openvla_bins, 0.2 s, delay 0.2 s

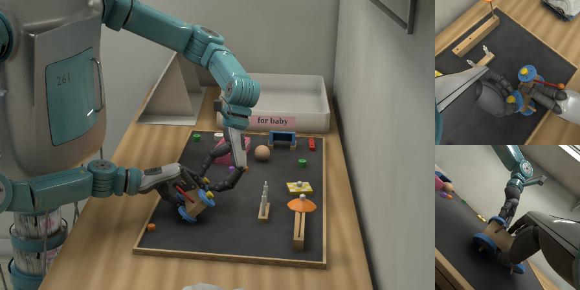R -57 123 1697, 68 64 36, 72 -68 -16, 27, tips 15 19 124, 15 76 125, 6 45 63. L -21 82 1722, -73 66 19, -64 -75 14, 26, tips 14 -26 125, 24 -66 125, 6 -67 126. Base. Camera 791, 1 -93 -37

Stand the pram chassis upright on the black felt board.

128 128 128 128 128 128 31 128 128 128 128 128 128 128 128 128 136 120 128 125 133 125 72 128 128 128 128 128 128 128 128 128 128 128 128
